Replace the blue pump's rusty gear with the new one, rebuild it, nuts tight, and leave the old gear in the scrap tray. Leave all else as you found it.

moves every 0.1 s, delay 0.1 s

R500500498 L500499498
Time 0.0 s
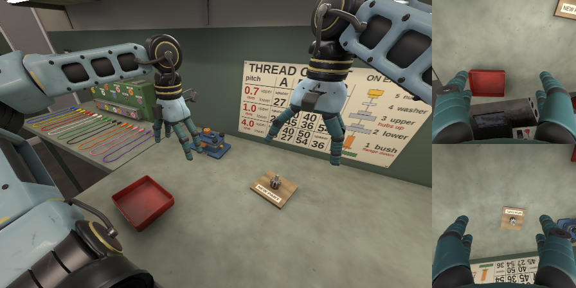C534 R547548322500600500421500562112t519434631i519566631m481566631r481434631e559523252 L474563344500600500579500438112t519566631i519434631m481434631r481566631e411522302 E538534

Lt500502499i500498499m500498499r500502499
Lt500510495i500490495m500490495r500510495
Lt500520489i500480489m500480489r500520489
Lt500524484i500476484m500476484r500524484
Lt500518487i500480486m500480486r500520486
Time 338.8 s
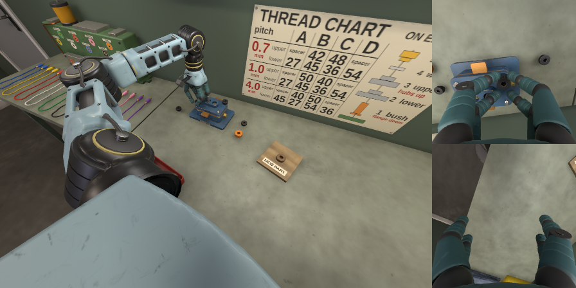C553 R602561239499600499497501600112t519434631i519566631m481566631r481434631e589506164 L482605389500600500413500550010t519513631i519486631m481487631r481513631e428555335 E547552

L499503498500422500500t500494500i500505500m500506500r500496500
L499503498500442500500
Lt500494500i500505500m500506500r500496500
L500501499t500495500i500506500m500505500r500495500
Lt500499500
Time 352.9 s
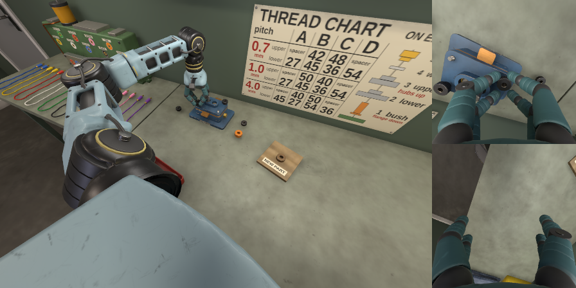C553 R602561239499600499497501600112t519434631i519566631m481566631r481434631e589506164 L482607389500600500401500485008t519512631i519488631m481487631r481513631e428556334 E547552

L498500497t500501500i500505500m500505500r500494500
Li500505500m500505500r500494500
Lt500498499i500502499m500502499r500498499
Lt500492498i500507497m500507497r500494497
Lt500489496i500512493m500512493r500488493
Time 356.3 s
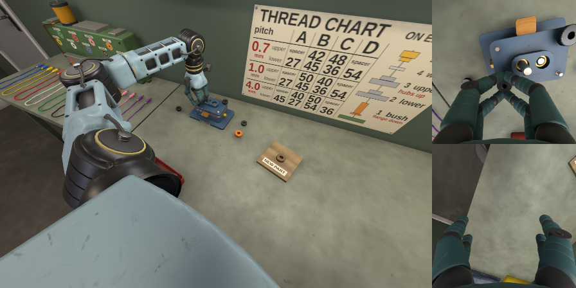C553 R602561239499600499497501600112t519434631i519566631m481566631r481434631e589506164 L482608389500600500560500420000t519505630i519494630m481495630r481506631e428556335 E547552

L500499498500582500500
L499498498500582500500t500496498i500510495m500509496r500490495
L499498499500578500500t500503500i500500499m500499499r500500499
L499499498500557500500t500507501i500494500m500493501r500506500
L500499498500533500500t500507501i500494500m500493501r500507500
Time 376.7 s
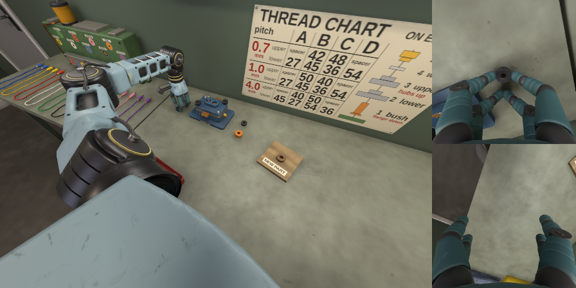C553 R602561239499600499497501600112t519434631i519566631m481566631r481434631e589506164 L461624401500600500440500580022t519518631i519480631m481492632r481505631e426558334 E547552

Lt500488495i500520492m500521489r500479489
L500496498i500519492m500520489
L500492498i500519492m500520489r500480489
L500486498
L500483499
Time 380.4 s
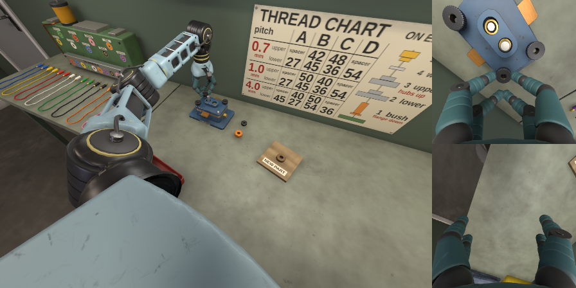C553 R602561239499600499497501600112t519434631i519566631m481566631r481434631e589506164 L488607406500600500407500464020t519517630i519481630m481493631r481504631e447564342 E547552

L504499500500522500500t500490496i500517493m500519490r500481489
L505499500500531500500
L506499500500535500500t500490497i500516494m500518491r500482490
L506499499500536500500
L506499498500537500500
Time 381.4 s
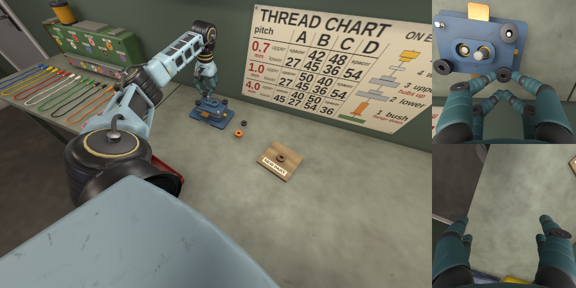C553 R602561239499600499497501600112t519434631i519566631m481566631r481434631e589506164 L492607406500600500410500543020t519518631i519481630m481493631r481504631e450564342 E547552

L502500497500515500500t500501500i500499500m500499500r500501500
Lt500503500i500497500m500497500r500503500
Lt500505500i500495500m500495500r500505500
Lt500508500i500491500m500486499r500517499
Lt500505500i500495500
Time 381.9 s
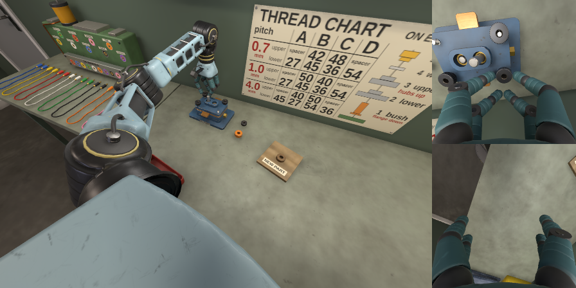C553 R602561239499600499497501600112t519434631i519566631m481566631r481434631e589506164 L492607406500600500419500559032t519524631i519476631m481487631r481511631e450563343 E547552

Lt500499500i500500501
L499498498i500504500
L497496495m500498500r500502500
L495494491t500496500i500505500m500504500r500496500
L493493487t500496500m500502500r500498500
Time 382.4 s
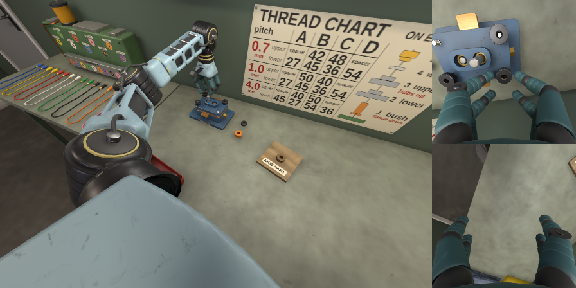C553 R602561239499600499497501600112t519434631i519566631m481566631r481434631e589506164 L492606405500600500419500559029t519523631i519477631m481478631r481522631e448563342 E547552

L492493486500496500500i500506499m500506499r500494499
L493495489500476500500t500497500i500504500m500503500r500496500
L496498493500453499500t500496500i500504500m500504500
L498500497500434499500i500504501m500503501r500497501
L500501498500425499500t500496501i500504501m500503501r500496501
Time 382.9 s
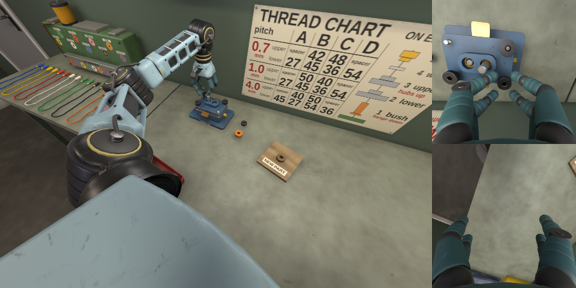C553 R602561239499600499497501600112t519434631i519566631m481566631r481434631e589506164 L490605401500600501406500533018t519517631i519483631m481483630r481517631e444563341 E547552

L500502499499421500500t500499500i500502500m500501500r500498500
L500503499499424500500t500495498i500508497m500508497r500492497
L499503499500444500500t500495500i500506500m500505500r500495500
L500502498500468500500i500504500
Lt500497501i500503501m500502501r500498501
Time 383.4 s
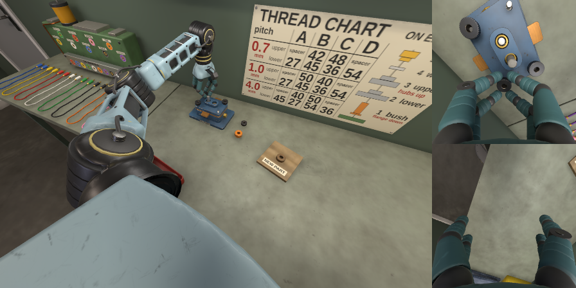C553 R602561239499600499497501600112t519434631i519566631m481566631r481434631e589506164 L490606401500600500418500443005t519511630i519490630m481489630r481510630e444564341 E547552

Lt500496500i500504500m500504500r500496500
Lt500495500i500504500m500505500r500495500
Lt500495500i500504500m500499500r500495500
Lt500497499i500505498m500506498r500494498
Lt500496498i500507497m500507497r500493497
Li500507497
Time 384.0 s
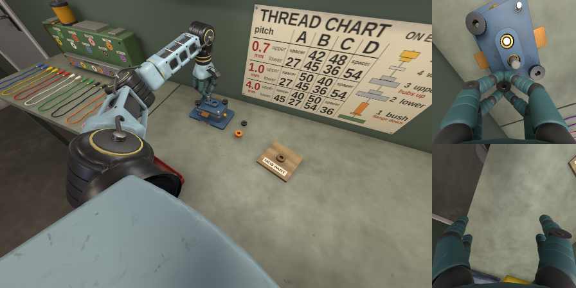C553 R602561239499600499497501600112t519434631i519566631m481566631r481434631e589506164 L490606401500600500422500438000t519506631i519494631m481492631r481507631e445565341 E547552

L500499499m500506498
Lt500493497i500512495m500511496r500489495
Lt500489495i500517491m500516492r500483491
L500499498500503500500t500492497i500513494m500511495r500488494
L500499498501523500500
L500499498501545500500
L500499498500564500500t500492496i500514493m500512494r500487493
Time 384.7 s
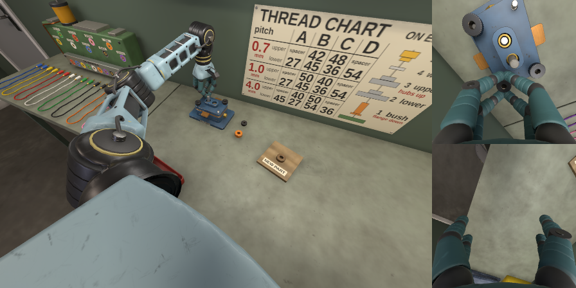C553 R602561239499600499497501600112t519434631i519566631m481566631r481434631e589506164 L490606401500600500412500453000t519505631i519494631m481494630r481506631e444564341 E547552

L501499498500573500500t500491495i500516492m500514493r500485492
L501499498500576500500t500490494i500517491m500515492r500483491
L500499498500577500500t499490495
L500499498500577500500
L500499498500577500500r500485492
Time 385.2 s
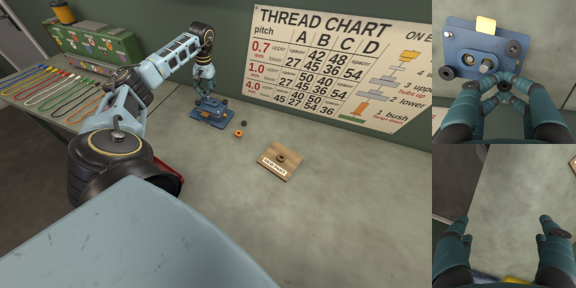C553 R602561239499600499497501600112t519434631i519566631m481566631r481434631e589506164 L490606401500600500409500540000t519505630i519494631m481496630r481504630e444563341 E547552

L500499498501577500500
L500499498501577500500
L500499498501578500500
L500499499500578500500
L500499499500578500500
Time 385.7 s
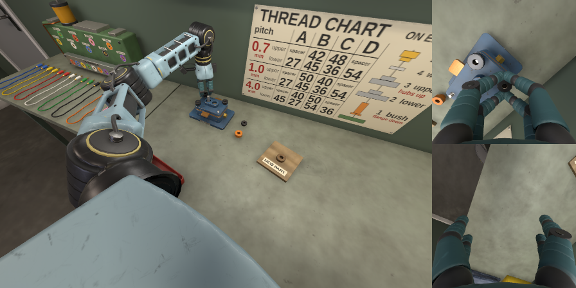C553 R602561239499600499497501600112t519434631i519566631m481566631r481434631e589506164 L490606401500600500489500599000t519505630i519494631m481497629r481505630e443562341 E547552

L500499499500577500500
L500499498501577500500
L500499498501577500500
L501499498501577500500
L501499498500577500500
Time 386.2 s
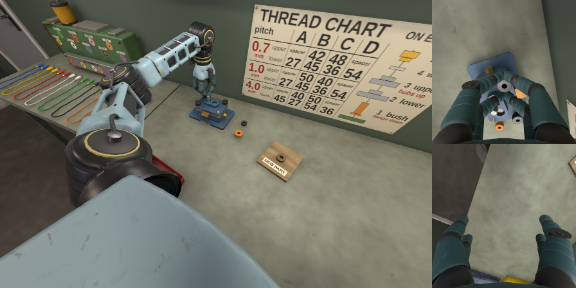C553 R602561239499600499497501600112t519434631i519566631m481566631r481434631e589506164 L490607401500600500581500559000t519505630i519494631m481496629r481504630e443562341 E547552

L501499498500578500500
L501498498500578500500t500492496
L500498498501578500500
L500499498501577500500
L500499498500577500500
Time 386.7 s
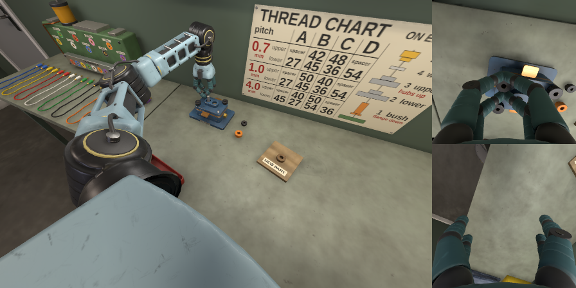C553 R602561239499600499497501600112t519434631i519566631m481566631r481434631e589506164 L490607401500600500586500450000t519503630i519495631m481497629r481504630e443561341 E547552

L500499498500577500500
L500499498500577500500
L501499498500578500500m500512494r500486493
L501499498500578500500t499496498i500511494m500507496r500491495
L501499498500574500500t499504500i500500498m500498500r500502499
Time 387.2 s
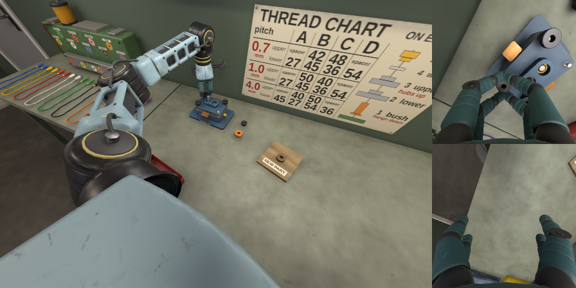C553 R602561239499600499497501600112t519434631i519566631m481566631r481434631e589506164 L490607401500600500510500401000t519503630i519495631m481497629r481504630e443560341 E547552

L501499498500554500500t500509501i500493500m500491501r500509500
L500498498500531500500t500510502i500491501m500490502r500511502
Lt500509502i500491502m500489503r500510502
Lm500492502
L500499498i500498500m500497500r500501500
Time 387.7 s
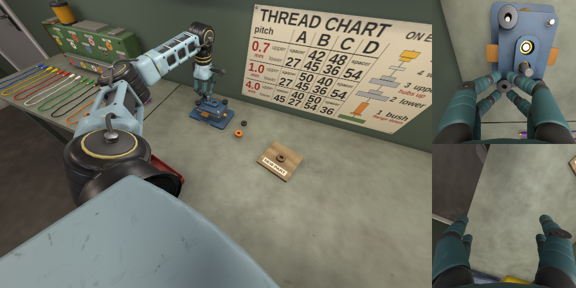C553 R602561239499600499497501600112t519434631i519566631m481566631r481434631e589506164 L490607401500600500454500411008t519510630i519486631m481486631r481514631e442560341 E547552

Lt500506502m500501500
L499498497501496500500i500501500
L499496497500475500500t500507502i500501500
L499494497500451500500
L500494497500432500500t500507502
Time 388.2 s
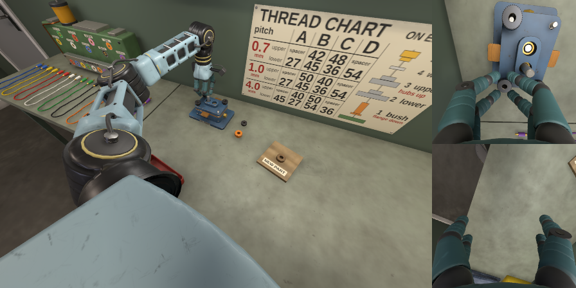C553 R602561239499600499497501600112t519434631i519566631m481566631r481434631e589506164 L490606401500600500464500407010t518513631i519487631m481487631r481514631e442560341 E547552

L501495498500423500500
L501498498500419500500t500502500
L500499499500418500500t500497499
L499499499500418500500t500495499
L499499499500418500500
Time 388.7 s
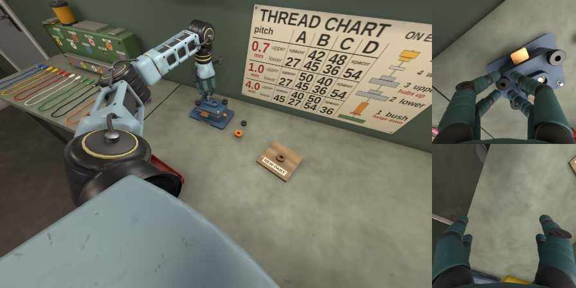C553 R602561239499600499497501600112t519434631i519566631m481566631r481434631e589506164 L490605401500600500562500422013t518516632i519487631m481487631r481514631e443560341 E547552

L499499498500418500500
L500499498500418500500
L500499499500418500500
L500499499500419500500
L500499499500419500500
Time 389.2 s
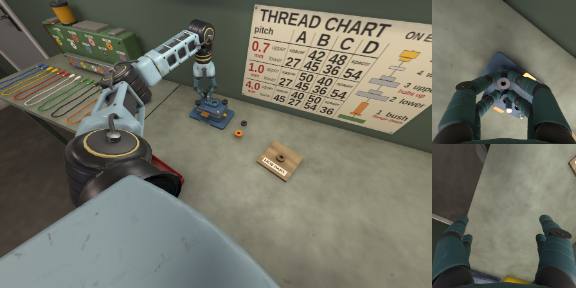C553 R602561239499600499497501600112t519434631i519566631m481566631r481434631e589506164 L490605401500600500598500521010t518513631i519487631m481487631r481513631e443561341 E547552

L500499499500418500500
L500499498500418500500
L499499498500418500500
L499499498500418500500
L499499499500418500500
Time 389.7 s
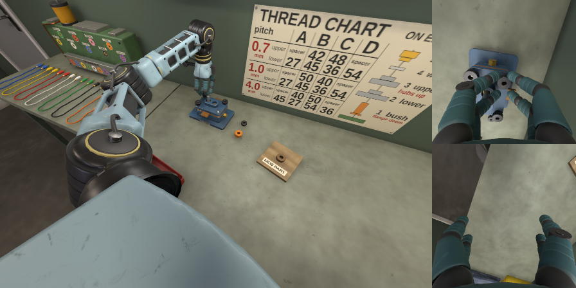C553 R602561239499600499497501600112t519434631i519566631m481566631r481434631e589506164 L490605401500600500525500597010t518513631i519487631m481487631r481513631e443562341 E547552

L500499499500418500500
L500499499500419500500
L500500498500419500500
L500500498500418500500
L500500499500418500500
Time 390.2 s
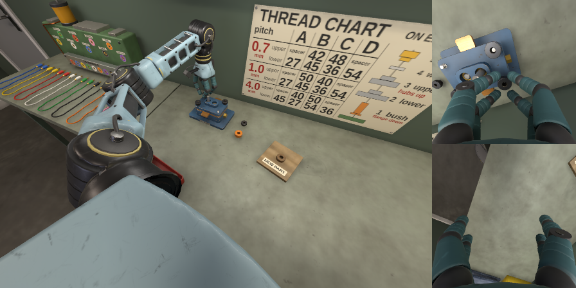C553 R602561239499600499497501600112t519434631i519566631m481566631r481434631e589506164 L490605401500600500424500565010t518513631i519487631m481487631r481513631e444563341 E547552

L500501499500418500500
L500502499500418499500
L500503498500422499500t500494500i500504500m500506500r500495500
L499503498500443500500
L499501499500467500500t500494500i500505500m500506500
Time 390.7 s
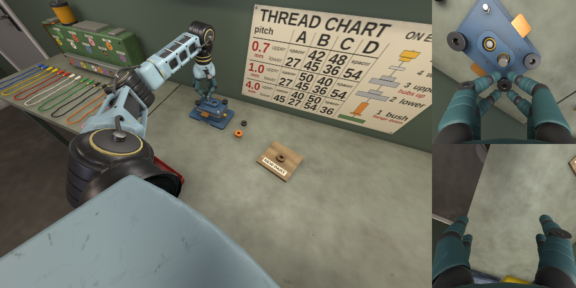C553 R602561239499600499497501600112t519434631i519566631m481566631r481434631e589506164 L490606401500600500410500456003t518509632i519490631m481490632r481511631e444565341 E547552

Lt500495499i500505500r500501500
L500500498t500498499i500503500m500502499r500499500
Lt500496498i500504498m500507497r500495498
Lt500492496i500510495m500512494r500488495
Lt500491496i500512494m500514493r500487494
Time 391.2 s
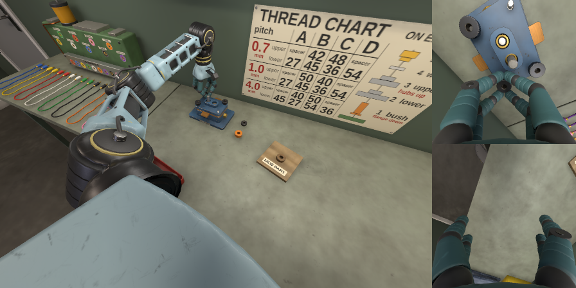C553 R602561239499600499497501600112t519434631i519566631m481566631r481434631e589506164 L490607401500600500416500446000t518506631i519493631m481494631r481508630e444565341 E547552

Lt500491496i500513493m500514493r500487494
L500499498500504500500t500490495i500515492m500516492r500486493
L501499498500525500500
L501499498500549500500
L501498498501568500500
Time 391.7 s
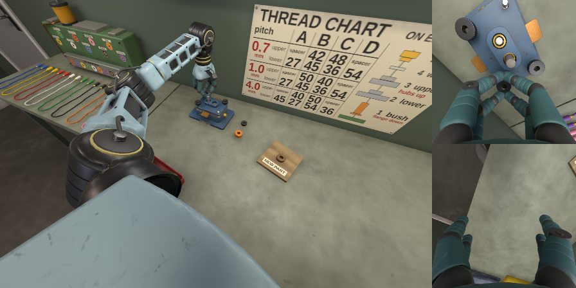C553 R602561239499600499497501600112t519434631i519566631m481566631r481434631e589506164 L490607401500600500407500463000t519503630i519496630m481497629r481505629e444565341 E547552

L500498498501577500500
L500498498500581500500
L500498498500582500500
L500498498500583500500
L500498498501583500500
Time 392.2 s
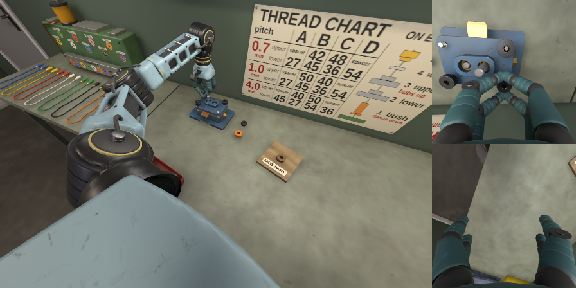C553 R602561239499600499497501600112t519434631i519566631m481566631r481434631e589506164 L490607401500600500416500555000t519503630i519495630m481498629r481505629e444564341 E547552

L500498498501582500500
L500499498500582500500
L500499498500582500500
L501498498500582500500
L501498498501582500500
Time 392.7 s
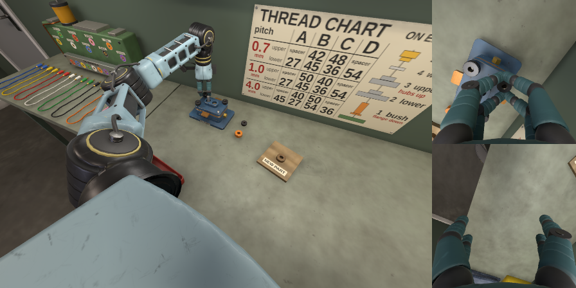C553 R602561239499600499497501600112t519434631i519566631m481566631r481434631e589506164 L490607401500600500524500597000t519503630i519495630m481498629r481506630e443562341 E547552

L501498498501582500500
L501499498501582500500
L500499498501582500500
L500499498500582500500
L501498498500582500500
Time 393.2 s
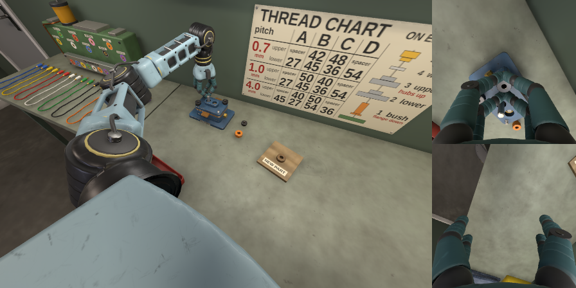C553 R602561239499600499497501600112t519434631i519566631m481566631r481434631e589506164 L490607401500600500598500522000t519503629i519495630m481498629r481505629e443561341 E547552

L501498498500582500500
L501498498501582500500m500512494
L500499498501582500500
L500499498500582500500
L500499498500582500500
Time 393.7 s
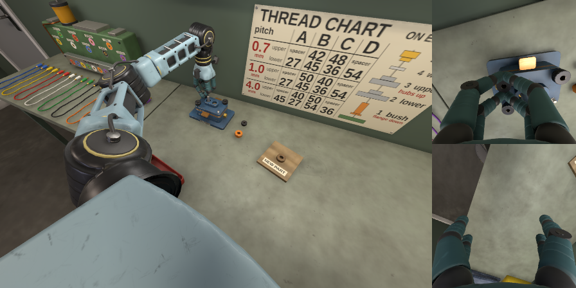C553 R602561239499600499497501600112t519434631i519566631m481566631r481434631e589506164 L490607401500600500563500422000t519502629i519494630m481498630r481505629e443561341 E547552

L501499498500582500500i500514493m500512493r500488494
L501499498500582500500t500497498i500509495m500507495r500493496
L501499498500578500500t500505501i500500499m500497500r500502500
L501498498500557500500t500510502i500494501m500490502r500508502
L501498498500533500500i500494501m500489502r500509502
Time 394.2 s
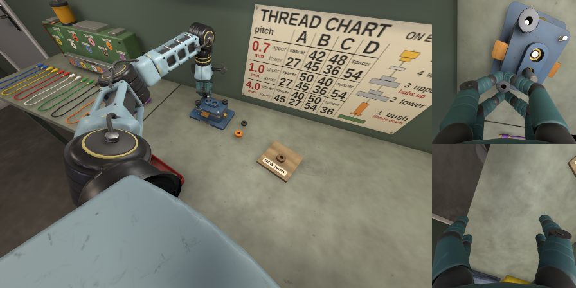C553 R602561239499600499497501600112t519434631i519566631m481566631r481434631e589506164 L490607401500600500464500407000t519507630i519492630m481496629r481507629e443560341 E547552

Lt499506501i500494501m500488502r500509502
Lt499505501r500504501
Lt500505501i500499500m500498500r500501500
L499499498t500506501
Lr500499500
L499499498501496500500t500506502m500501500
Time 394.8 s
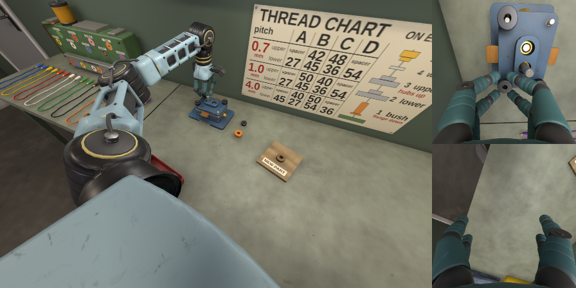C553 R602561239499600499497501600112t519434631i519566631m481566631r481434631e589506164 L490607401500600500453500412008t518511630i519487631m481486631r481514631e443560341 E547552

L499496498500475500500t500506502
L499494497500451500500t500506502
L499494497500432500500
L500496497500422500500
L500498498500419500500t501502501
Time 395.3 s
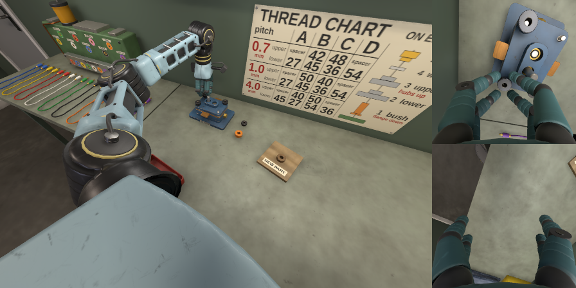C553 R602561239499600499497501600112t519434631i519566631m481566631r481434631e589506164 L490606401501600500500500400014t518516632i519487631m481487631r481513631e443560341 E547552

L500499499500418500500t500498500
L500499499500419500500t500496499
L500499499500418500500
L500499499500418500500
L500499499500418500500
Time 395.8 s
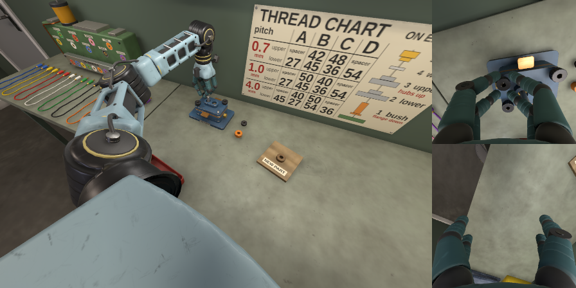C553 R602561239499600499497501600112t519434631i519566631m481566631r481434631e589506164 L490606401500600500590500456011t518514631i519487631m481487631r481513631e443561341 E547552

L500499499500418500500
L499499498500418500500
L499499498500418500500
L499499498500419500500
L500499499500419500500
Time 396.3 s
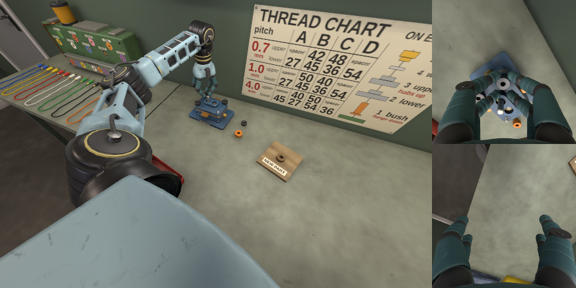C553 R602561239499600499497501600112t519434631i519566631m481566631r481434631e589506164 L490605401500600500579500561011t518514631i519487631m481487631r481513631e443562341 E547552

L500499499500418500500
L503499498500418500500m500503499
L502499498500418500500
L500499498500418500500m500501500
L499499498500418500500
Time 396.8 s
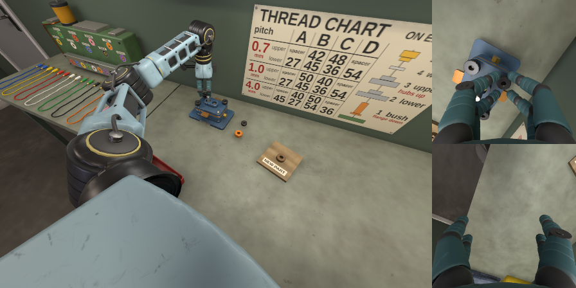C553 R602561239499600499497501600112t519434631i519566631m481566631r481434631e589506164 L490605402500600500481500598011t518513631i519487631m481487631r481513631e443563341 E547552

L499499499500418500500
L500499499500418500500
L500500499500418500500
L500501499500418500500
L500502498500418499500
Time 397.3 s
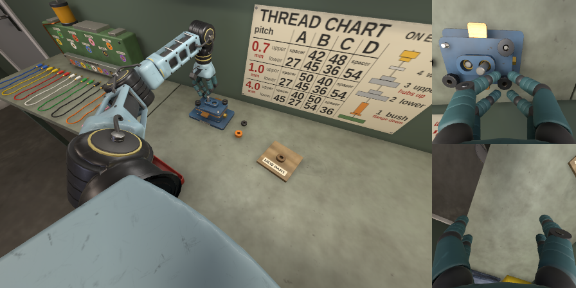C553 R602561239499600499497501600112t519434631i519566631m481566631r481434631e589506164 L490605401500600500404500526010t518513631i519487631m481487631r481513631e444564341 E547552

L499503498500423500500t500495500i500505500m500505500r500495500
L499503498500443500500
L499502499500467500500t500495500i500505500m500505500r500495500
L500501499t500495500i500505500m500505500r500501500
Lt500498499i500502499m500502499r500498499
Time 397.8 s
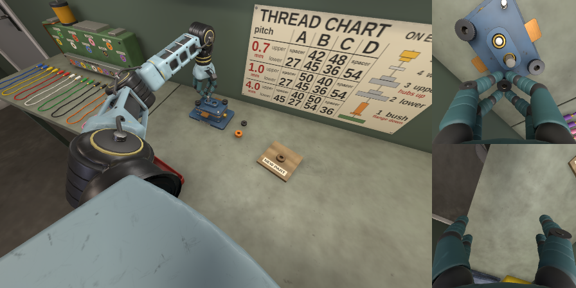C553 R602561239499600499497501600112t519434631i519566631m481566631r481434631e589506164 L490607401500600500414500449001t518509631i519492631m481491631r481509631e445565341 E547552

Lt500495498i500507497m500507497r500492497
Lt500492496i500512494m500512494r500486494
Lr500487495
hold
L500499498501504500500
L500499498501525500500
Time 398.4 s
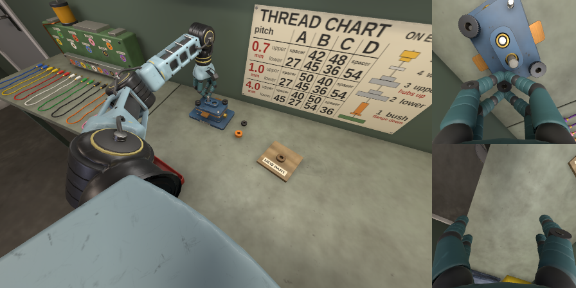C553 R602561239499600499497501600112t519434631i519566631m481566631r481434631e589506164 L490607401500600500416500446000t519506631i519494630m481494630r481506631e445565341 E547552

L500499498500549500500
L500499499500568500500
L500499499500577500500t500492496i500512494m500512494r500487494
L500499499500580500500t500491496i500514493m500513493r500486493
L500499499500581500500t500490495i500515492m500515492r500484492
